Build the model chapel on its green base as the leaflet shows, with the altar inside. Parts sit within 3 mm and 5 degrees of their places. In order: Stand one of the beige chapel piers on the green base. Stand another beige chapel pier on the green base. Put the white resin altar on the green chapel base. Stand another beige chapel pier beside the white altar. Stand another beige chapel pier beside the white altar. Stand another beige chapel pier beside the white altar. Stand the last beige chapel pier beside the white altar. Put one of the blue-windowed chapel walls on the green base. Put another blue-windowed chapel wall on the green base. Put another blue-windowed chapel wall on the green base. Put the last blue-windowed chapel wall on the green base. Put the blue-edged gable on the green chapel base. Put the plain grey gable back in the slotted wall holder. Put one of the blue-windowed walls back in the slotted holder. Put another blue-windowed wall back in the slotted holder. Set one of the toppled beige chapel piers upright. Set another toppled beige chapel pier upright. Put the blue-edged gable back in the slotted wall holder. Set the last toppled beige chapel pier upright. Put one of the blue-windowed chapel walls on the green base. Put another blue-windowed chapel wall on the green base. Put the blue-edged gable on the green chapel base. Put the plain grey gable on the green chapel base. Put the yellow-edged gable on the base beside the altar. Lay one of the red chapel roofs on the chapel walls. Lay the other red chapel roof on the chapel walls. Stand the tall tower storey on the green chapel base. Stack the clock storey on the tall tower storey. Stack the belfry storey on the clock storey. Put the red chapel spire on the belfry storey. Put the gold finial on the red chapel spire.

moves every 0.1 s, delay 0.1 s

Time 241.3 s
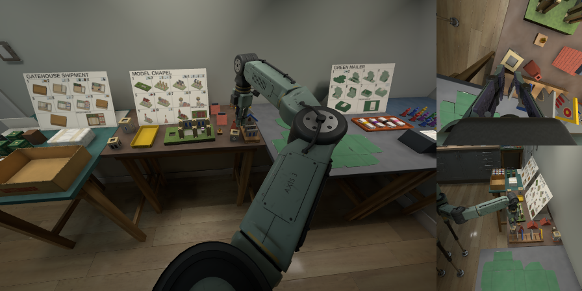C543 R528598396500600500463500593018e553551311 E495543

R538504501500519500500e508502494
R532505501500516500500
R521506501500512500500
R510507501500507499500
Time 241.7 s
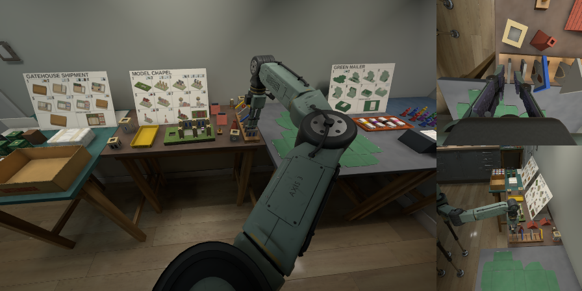C543 R542599396499600500488500599018e556552308 E495543

R505508500
R503507500
R502506500
hold
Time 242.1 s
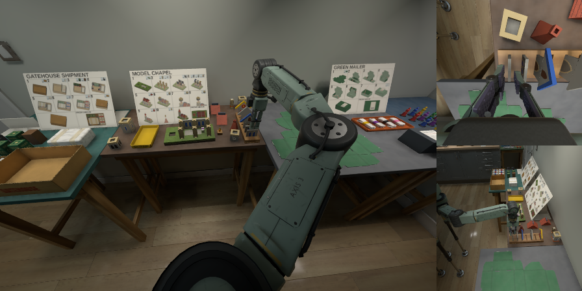C543 R544602397500600500492500600018e557553308 E495543

R500502500
hold
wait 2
R500500499
B501500500
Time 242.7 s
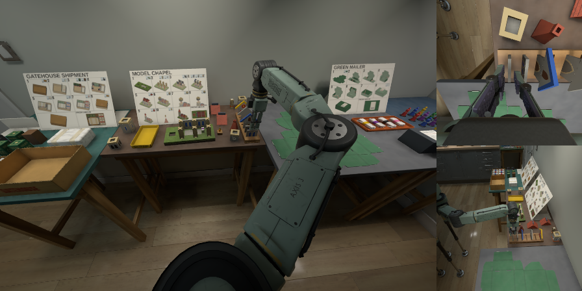C543 R544603396500600500492500600018e558554308 E495543

R500500498 B502500500
R500500497 B504500500
R500500495 B505501500
R501500494 B506501500
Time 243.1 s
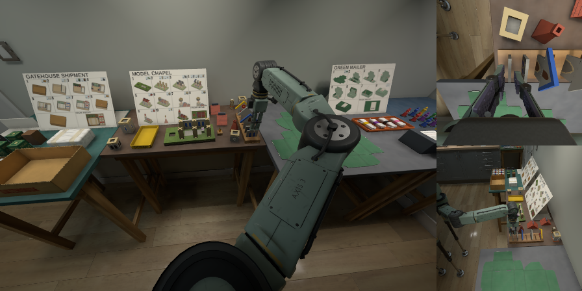C543 R545603395500600500492500600018e558554307 E495543

R501500494 B506501500
R501500493 B507500500
R501500492 B508500500
R502500490e507495490 B509501500
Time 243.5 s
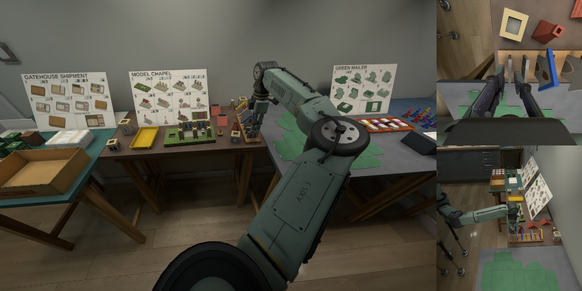C543 R545603393500600500492500600018e561553304 E495543

R502500489 B510501500
R502499488 B512501500
R502500488 B512501500
R503501487 B513501500
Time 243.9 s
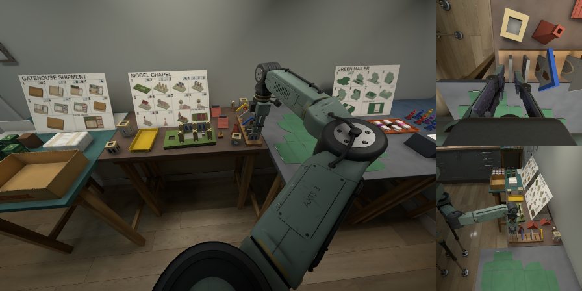C543 R546603388501600500492500600018e564552300 E495543

R502500486 B514501500
R502500485 B515501500
R502501485 B515501500
R503500484e508494485 B515501500
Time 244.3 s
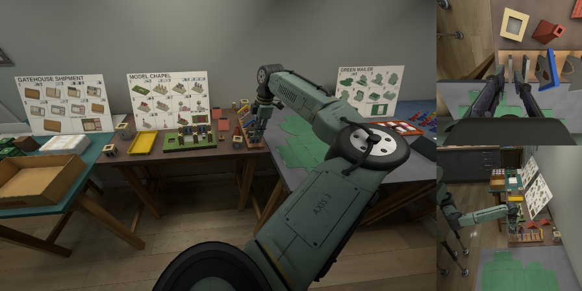C543 R546603382501600500492500600018e568551295 E495543

R503499483 B516501500
R503500484 B516501500
R503500483 B517501500
R503500482 B518501500
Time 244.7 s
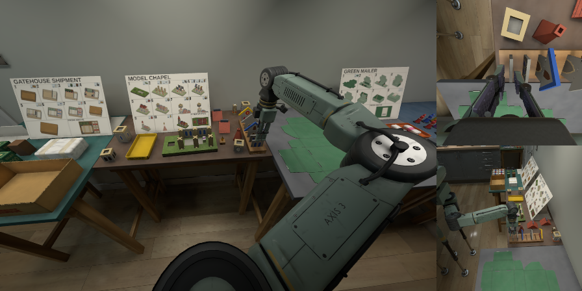C543 R548603375501600500492500600018e571549288 E495543

R503500482 B518502500
R503500482 B518502500
R503500482e507497483 B518502500
R503500481e507496482 B518501500
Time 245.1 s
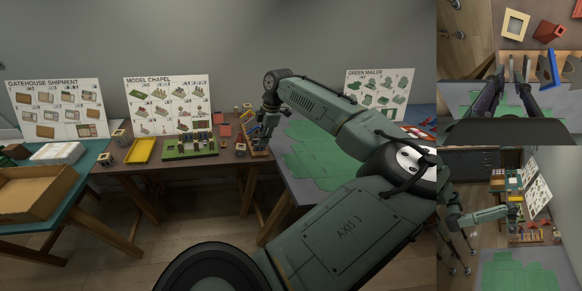C543 R549603369501600500492500600018e575549282 E495543

R503500481e507497482 B518501500
R503500482e506498483 B518501500
R503500483e506500483 B517501500
R503500483e505498483 B517501500
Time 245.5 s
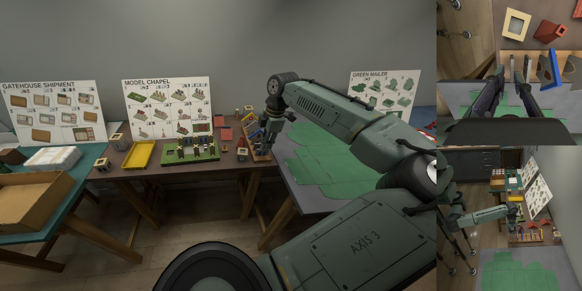C543 R550603360500600500492500600018e578548274 E495543

R503500482 B517501500
R503500482 B518502500
R502500484 B517502500
R502500484 B516501500
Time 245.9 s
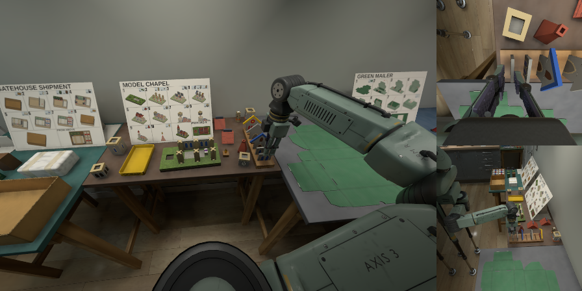C543 R551603353500600500492500600018e580547267 E495543

R503500483 B515501500
R503500484e503498484 B515501500
R502500486e502497485 B515501500
R502500486e502498486 B514501500
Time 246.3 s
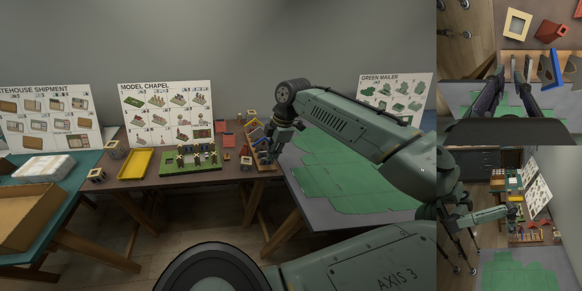C543 R552603346500600500492500600018e581548261 E495543

R503500487e502500487 B513501500
R502500487e502500487 B512501500
R501500489e502501489 B511501500
R502500490e501499490 B511501500
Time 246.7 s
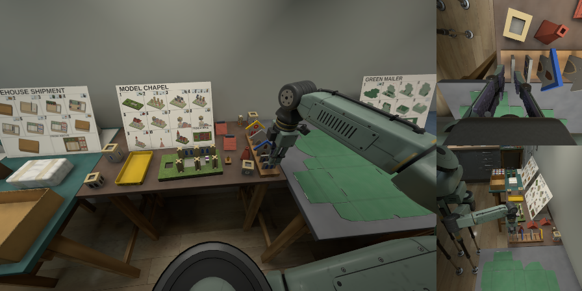C543 R553603341500600500492500600018e582547255 E495543

R502500490 B510501500
R501500491 B508500500
R501500492 B507500500
R502499493 B506500500
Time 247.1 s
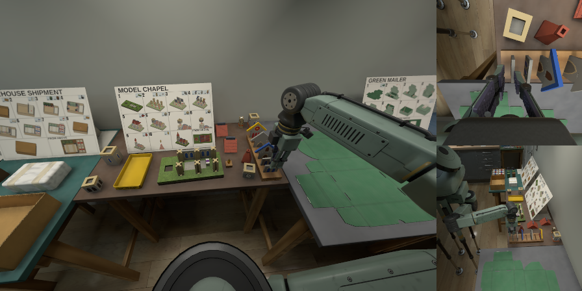C543 R554603337500600500492500600018e582547251 E495543

R501500495 B506501500
R500500496 B505501500
R500500497 B504501500
R501500498
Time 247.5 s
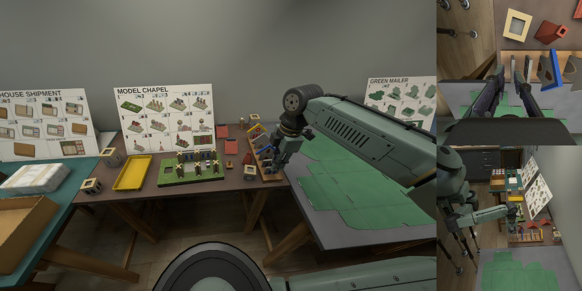C543 R554603335500600500492500600018e583547249 E495543

hold
R500500499
hold
hold
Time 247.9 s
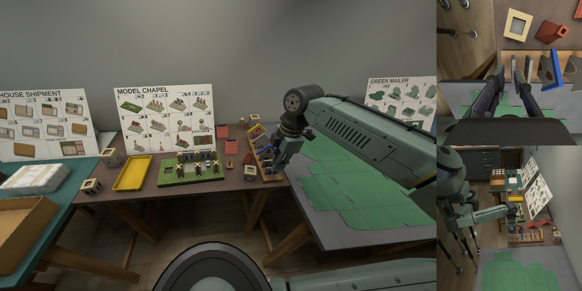C543 R554603334500600500492500600018e583547249 E495543

R500502501
R500504503
R500505504
R500505504
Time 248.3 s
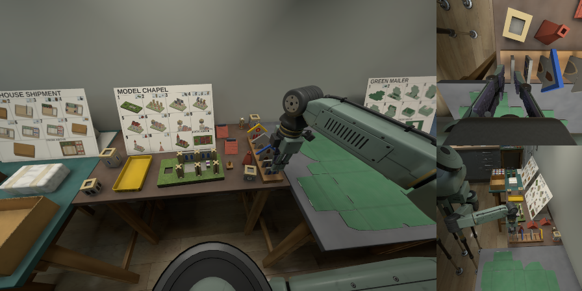C543 R554604335500600500492500600018e583548249 E495543

R500507503500501500500
R500509503
R500511502
R500512500
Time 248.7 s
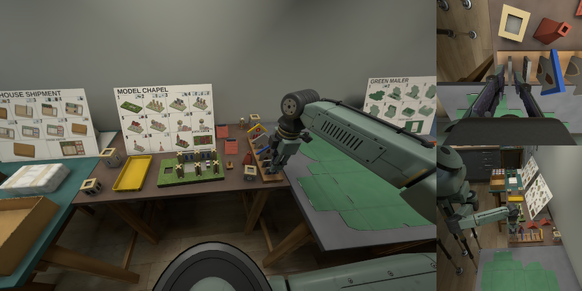C543 R554607336500600500493500600018e583549251 E495543

R500509500
R500504500
hold
R500500500500500500482
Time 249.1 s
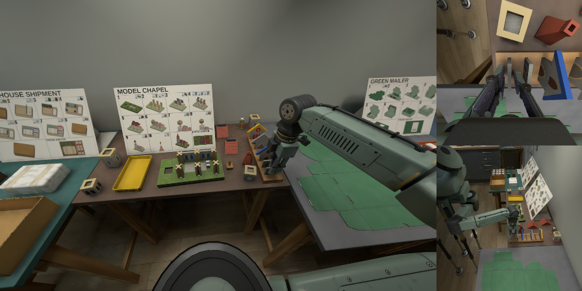C543 R554610336500600500492500600018e584551251 E495543

R500500500
hold
hold
hold
